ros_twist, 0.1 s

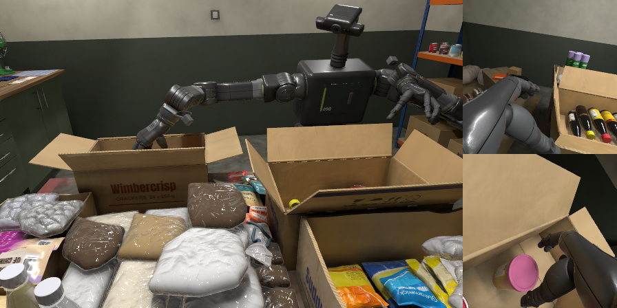R 417 -743 147, -10 -9 -99, 45 -89 4, 90, tips 15 -6 125, 24 99 125, 7 99 125, -10 40 66, -21 39 59. L 485 62 280, 51 -59 -63, -85 -45 -27, 96, tips 15 12 123, 21 -106 124, 4 -106 125, -13 -107 122, -28 -104 102. Camera 1316 -564 577, -90 8 -42, 10 99 -2

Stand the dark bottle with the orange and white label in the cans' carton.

right_twist: {linear: {x: 0.002, y: -0.003, z: 0.007}, angular: {x: 0.00, y: 0.00, z: 0.00}}
right_gripper: {position: 0.090}
right_thumb: {thumb_x: 0.000, thumb_y: 0.000, thumb_z: 0.000}
right_index: {index_x: 0.000, index_y: 0.000, index_z: 0.000}
right_middle: {middle_x: 0.000, middle_y: 0.000, middle_z: 0.000}
right_ring: {ring_x: 0.000, ring_y: 0.000, ring_z: 0.000}
right_little: {little_x: 0.000, little_y: 0.000, little_z: 0.000}
left_twist: {linear: {x: 0.000, y: 0.000, z: 0.000}, angular: {x: 0.00, y: 0.00, z: 0.00}}
left_gripper: {position: 0.096}
left_thumb: {thumb_x: 0.000, thumb_y: 0.000, thumb_z: 0.000}
left_index: {index_x: 0.000, index_y: 0.000, index_z: 0.000}
left_middle: {middle_x: 0.000, middle_y: 0.000, middle_z: 0.000}
left_ring: {ring_x: 0.000, ring_y: 0.000, ring_z: 0.000}
left_little: {little_x: 0.000, little_y: 0.000, little_z: 0.000}
